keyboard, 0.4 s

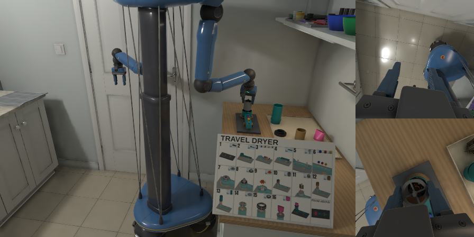R 462 596 1561, 18 90 40, 91 0 -42, 50. L -435 558 1846, 0 100 0, 99 0 -17, 56. Base. Camera 1547, 0 42 91, 100 0 0

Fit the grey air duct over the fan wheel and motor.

R> f10 x10
